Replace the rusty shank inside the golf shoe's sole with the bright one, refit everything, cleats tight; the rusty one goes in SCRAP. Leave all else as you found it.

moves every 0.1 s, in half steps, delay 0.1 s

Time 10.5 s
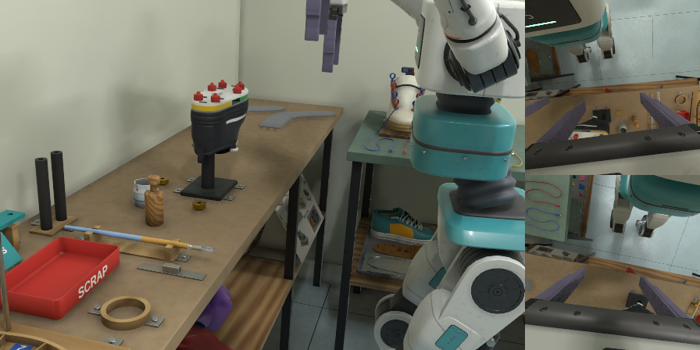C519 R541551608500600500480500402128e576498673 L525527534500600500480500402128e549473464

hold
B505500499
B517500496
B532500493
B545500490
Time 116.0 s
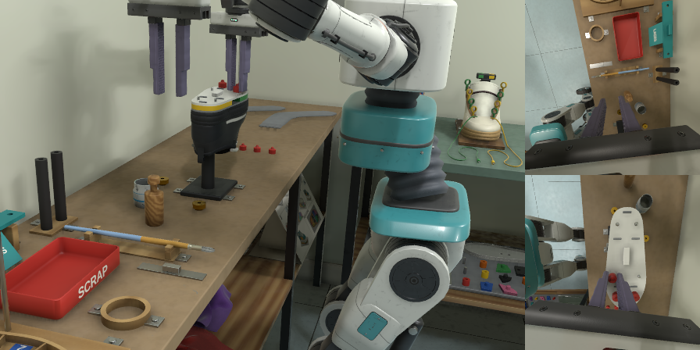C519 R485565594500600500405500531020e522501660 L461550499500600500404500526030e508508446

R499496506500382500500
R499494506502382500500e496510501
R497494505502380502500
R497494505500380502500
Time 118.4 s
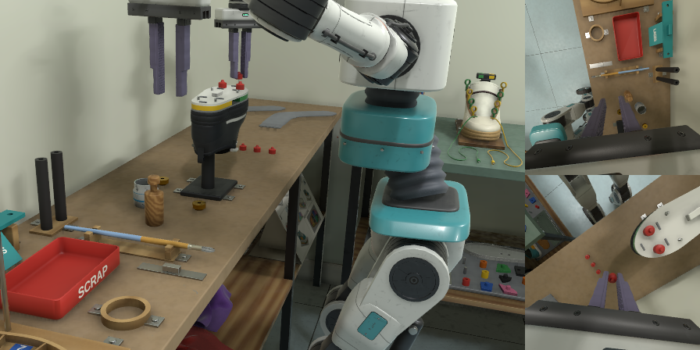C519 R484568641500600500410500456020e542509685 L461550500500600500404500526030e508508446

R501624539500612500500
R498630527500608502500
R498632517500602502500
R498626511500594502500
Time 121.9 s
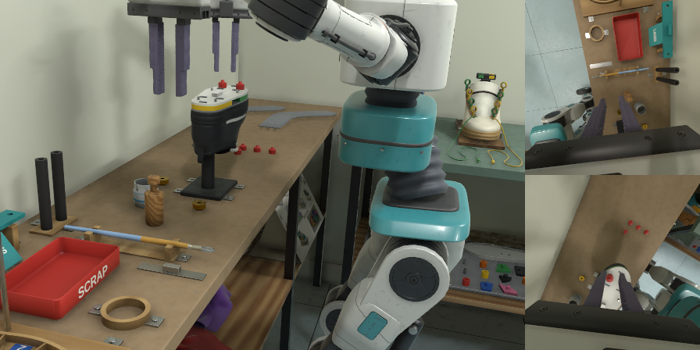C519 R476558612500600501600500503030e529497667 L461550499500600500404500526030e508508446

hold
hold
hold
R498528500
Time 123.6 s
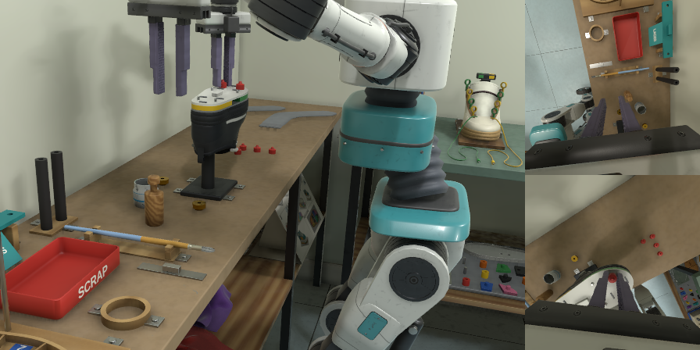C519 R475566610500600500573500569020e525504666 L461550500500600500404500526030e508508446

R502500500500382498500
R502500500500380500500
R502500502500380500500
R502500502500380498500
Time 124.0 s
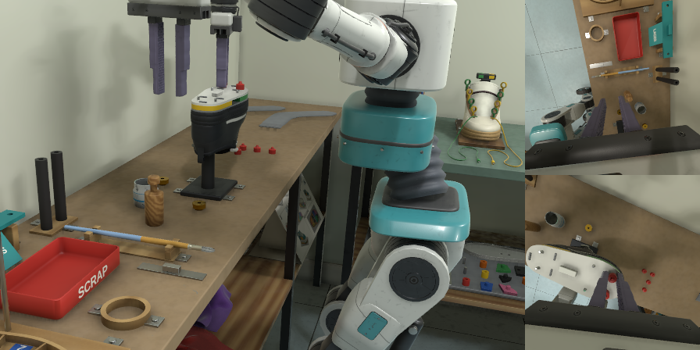C519 R475566610500600500492500600020e524507667 L461550500500600500404500526030e508508446

R502500502500380498500
R502500502500380500500e498508500
R503500503500382500500
R501500504500382500500
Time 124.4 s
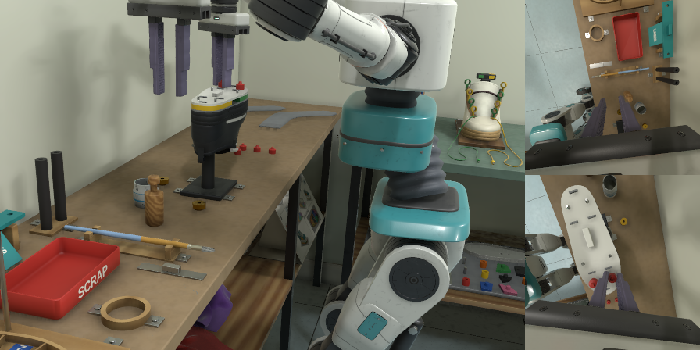C519 R475566610500600500417500555020e523510667 L461550499500600500404500526030e508508446

R501500504500380500500
R501500504502380500500
R499500504502382500500
R499500504500382500500
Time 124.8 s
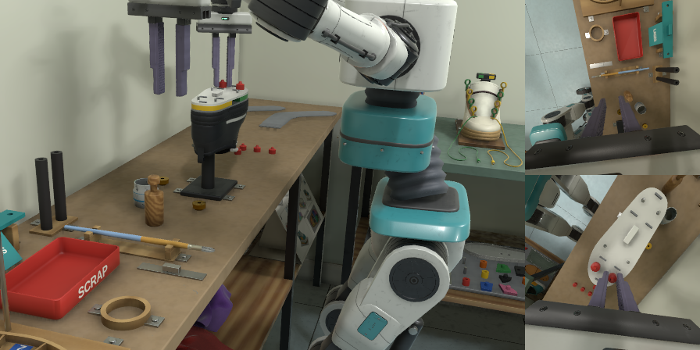C519 R476566610500600500405500469020e522513667 L461550499500600500404500526030e508508446

R499500504500380500500
R498500502500380500500e502484498
R497500503500382502500
R497500503500390502510
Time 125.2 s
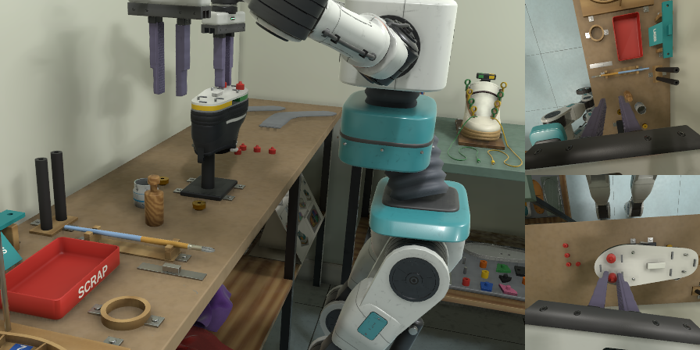C519 R476566610500600500465500406020e522514667 L461550500500600500404500526030e508508446

R497500503500430502500
hold
R500500500500496500500
R500500498500508500500
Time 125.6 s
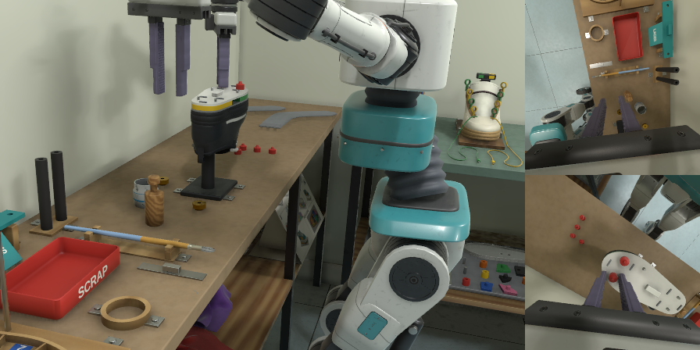C519 R475566610500600500517500401030e522515667 L461550500500600500404500526030e508508446

R500500498500550500500e502486498
R500500500500596500500
R500498500500616500500
R500500500500618500500
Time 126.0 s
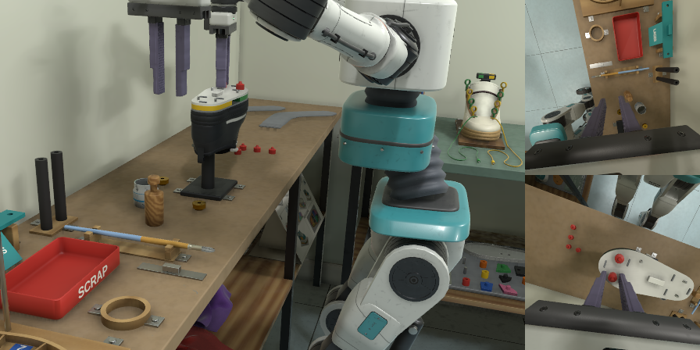C519 R475566610500600500481500402030e522513667 L461550500500600500404500526030e508508446

R500500500500620500500
R500500500500620500500
R500500500500620500500e506482501
R500500500500618500500
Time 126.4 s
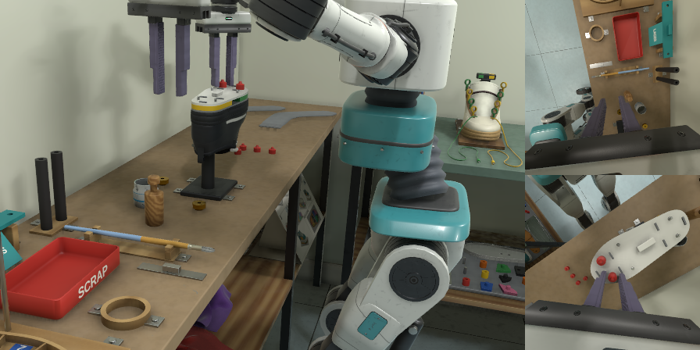C519 R475565610500600500411500454030e523510667 L461550500500600500404500526030e508508446

R500498500500618500500
R500500500500620500500
R500500500500620500500
R500500500500620500500e508480500
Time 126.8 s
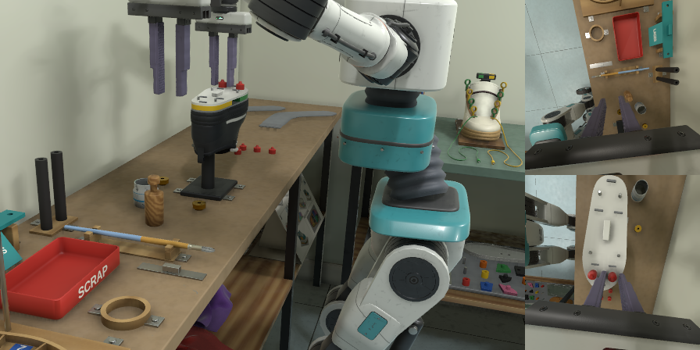C519 R475565610500600500409500541030e524507667 L461550500500600500404500526030e508508446

R500500500500620500500
R500500500500618500500
R500500500500618500500
R500500500500620502500
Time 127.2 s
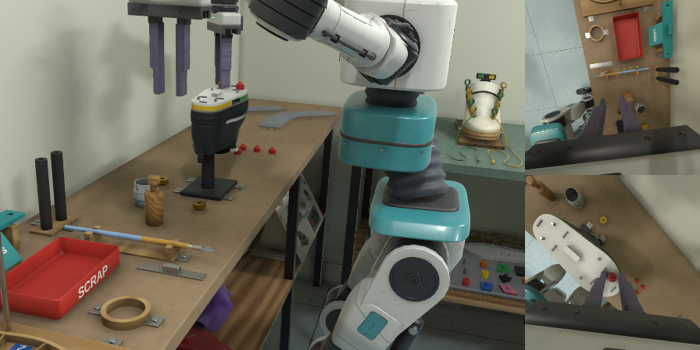C519 R475566610500600500475500597030e525503666 L461550500500600500404500526030e508508446

R500500500500620500500e507476494
R500500500500618500500
R500500500500618500500
R500500500500620500500
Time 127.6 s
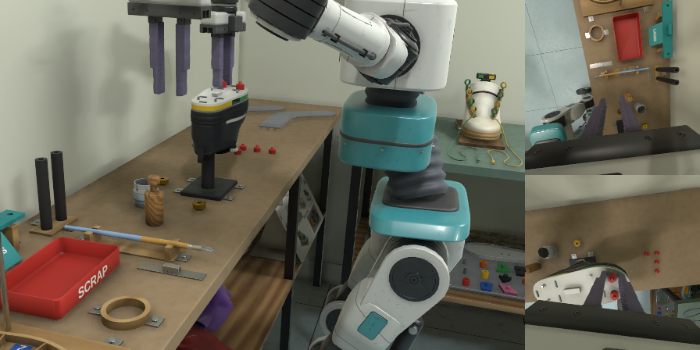C519 R475566610500600500560500580030e526499665 L461550500500600500404500526030e508508446

R500500500500620500500
R500500500500610500500
R500500500502570500500
R500500500
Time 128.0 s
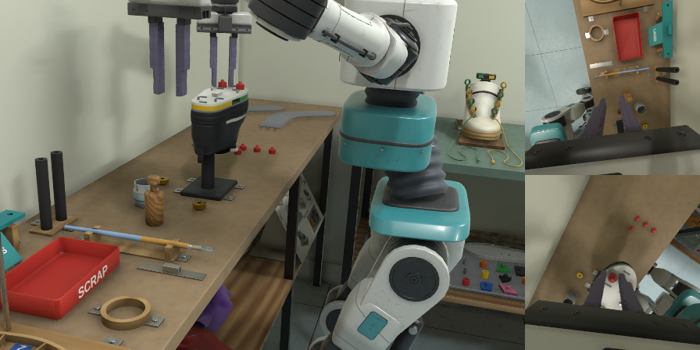C519 R475566610500600500600501506030e528494664 L461550500500600500404500526030e508508446

hold
hold
R500498500498500500470
hold
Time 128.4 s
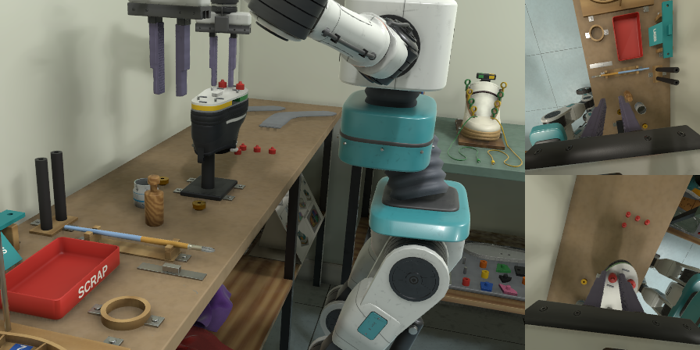C519 R475566610500600501600500495030e528494663 L461550500500600500404500526030e508508446

hold
hold
hold
hold
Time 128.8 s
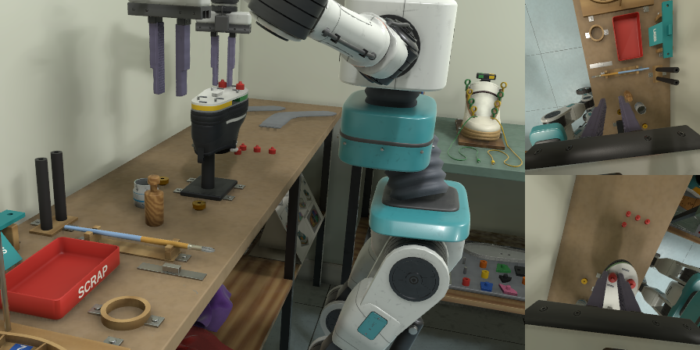C519 R476565610500600500600500494020e528494664 L461550500500600500404500526030e508508446

R500500500500474500500
R500500500500426500500e496508501
R500500500500392500500
R500500500500382500500
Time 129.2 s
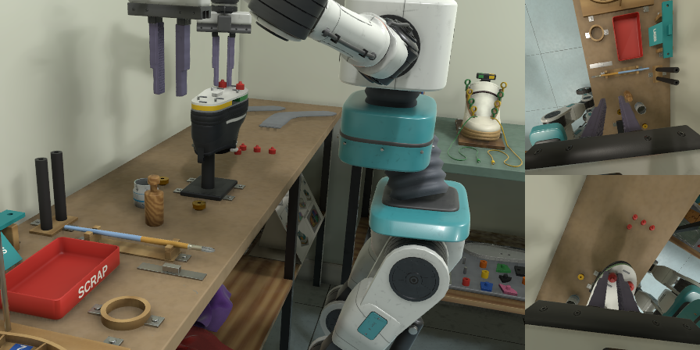C519 R475565610500600500598500520020e528495664 L461550500500600500404500526030e508508446

R500500500500380500500
R500500500500380500500
R500500500500380500500
R500500502500380500500
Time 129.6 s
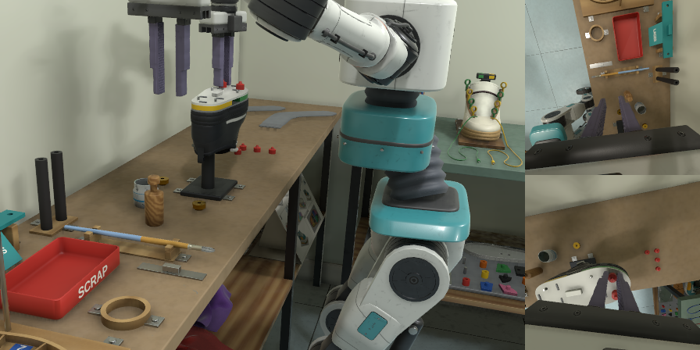C519 R475565610500600500546500589020e526500666 L461550500500600500404500526030e508508446

R500500502500382500500e497512503
R500500502500382500500
R500500502500380500500
R500500502500380500500
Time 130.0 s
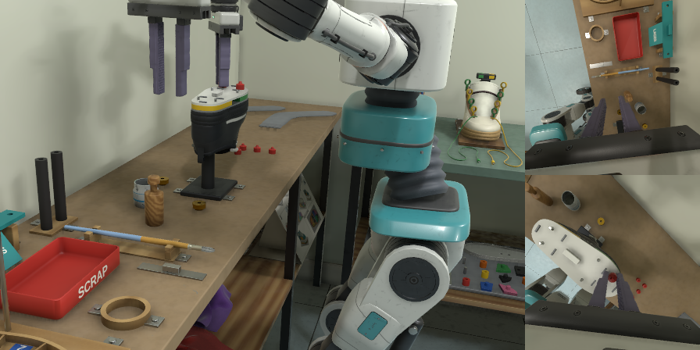C519 R475565610500600500459500591020e525504666 L461550499500600500404500526030e508508446

R500500502500380500500
R500500502500380500500
R500500502500382500500e499512504
R500500502500382500500
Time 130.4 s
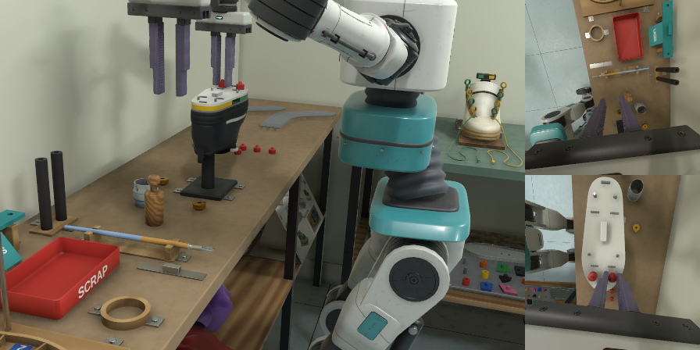C519 R475565610500600500403500525020e523508667 L461550499500600500404500526030e508508446

R500500502500380500500
R498500502500380500500
R498500502500380500500
R498500502500382500500e498508500
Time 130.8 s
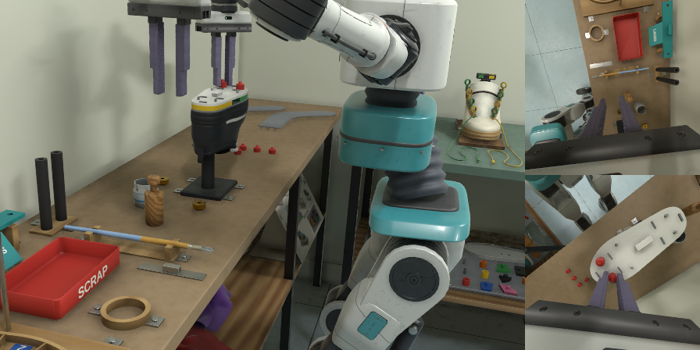C519 R476565610500600500420500440020e522511667 L461550499500600500404500526030e508508446

R498500502500382500500
R498500502500380500500
R498502502500406500510
R498502500500456500509
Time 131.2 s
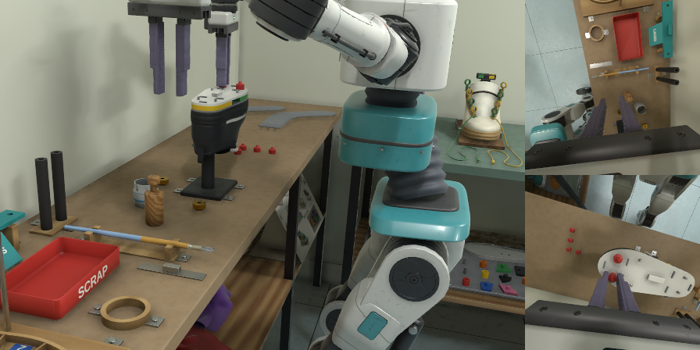C519 R476565610500600500497500400020e522514667 L461550499500600500404500526030e508508446

hold
hold
R498502500500500500500
R500500500
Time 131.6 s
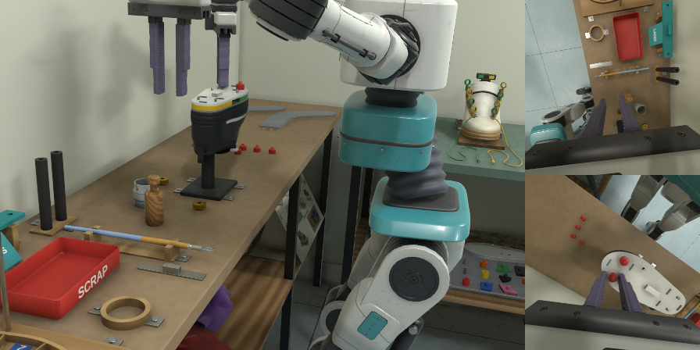C519 R475565610500600500517500401029e521514667 L461550500500600500404500526030e508508446

R502500500500526500500
R500500500500576500500
R500500500500608500500e504486501
R500498500500618500500
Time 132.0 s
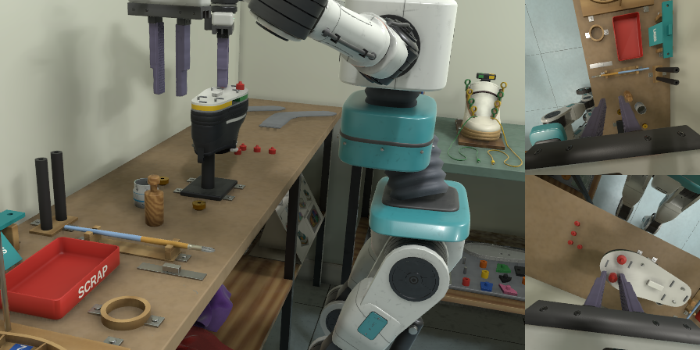C519 R475565610500600500491500400029e522514667 L461550500500600500404500526030e508508446

R500498500500620502500
R500500500500620500500
R500500500500618500500
R500500498500618500500e506482501
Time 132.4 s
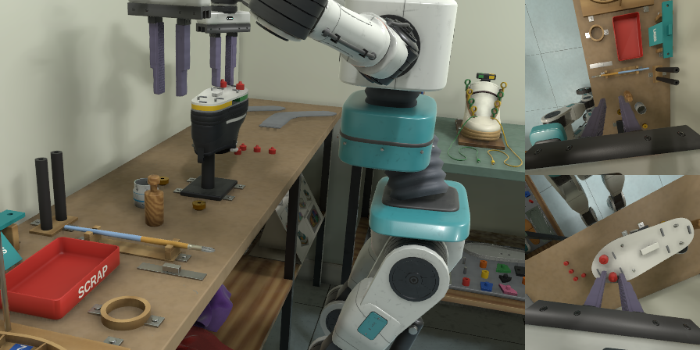C519 R476565610500600500417500444029e523511667 L461550500500600500404500526030e508508446

R500500500500620500500
R500500500500620502500
R500500500500620500500
R500500500500620500500
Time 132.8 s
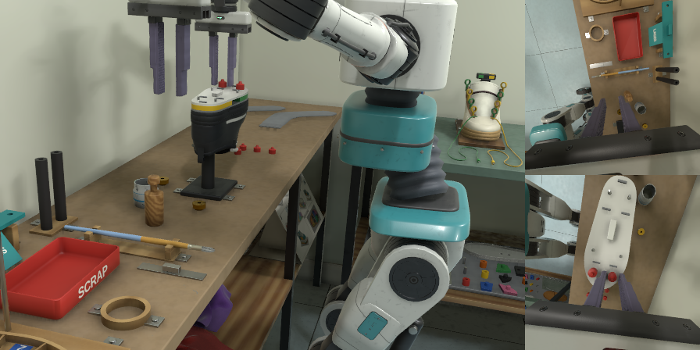C519 R475565610500600500405500530029e524507667 L461550500500600500404500526030e508508446

R500500500500620500500e508480498
R500500500500618500500
R500498500500618500500
R500500500500620500500
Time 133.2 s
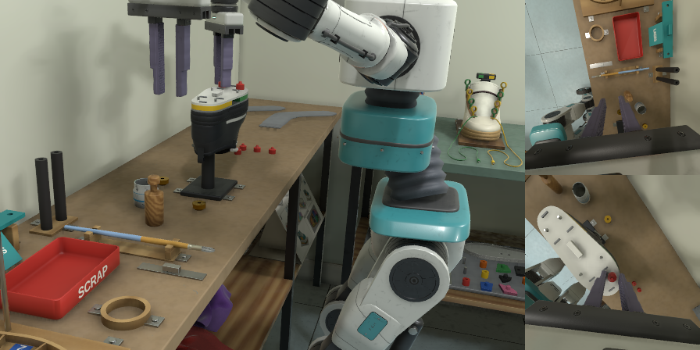C519 R475565610500600500464500593029e525504666 L461550500500600500404500526030e508508446

R500500500500620500500
R500500500500618500500e507476494
R500500500502618500500
R500500500502620500500
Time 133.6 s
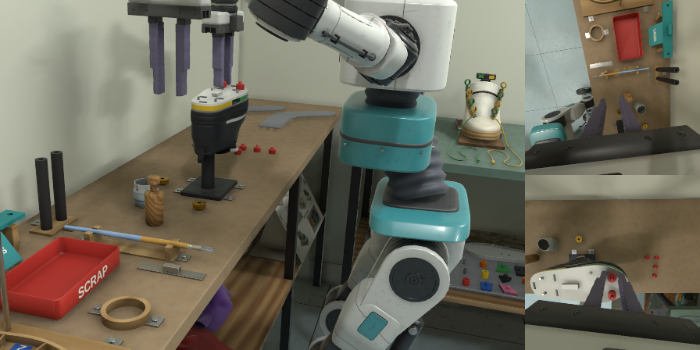C519 R475565610500600499550500586029e526500666 L461550500500600500404500526030e508508446

R500500500500620500500
R500500500500620500500
R500500500500592500471
R500500500500544500500
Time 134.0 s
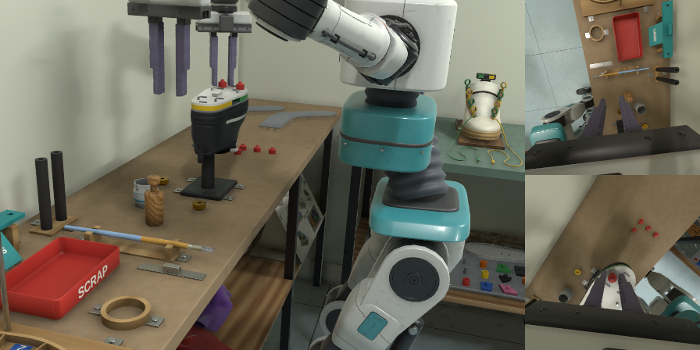C519 R475565610500600500599500514029e528495664 L461550500500600500404500526030e508508446

R500500500500512500500
hold
hold
hold
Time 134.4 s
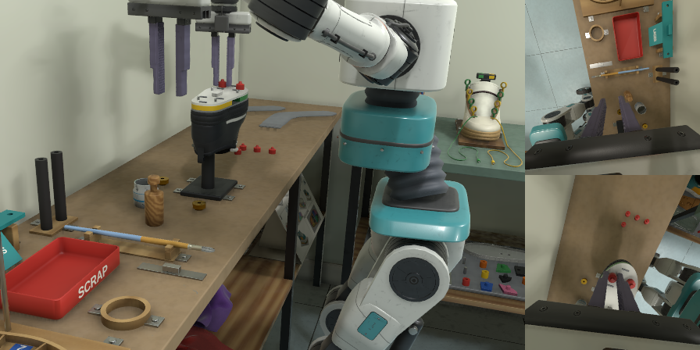C519 R476565610500600500600500494020e528494664 L461550500500600500404500526030e508508446

R500500500500472500500
R500500500500424500500
R500500500500392500500e495516505
R500500500500382500500
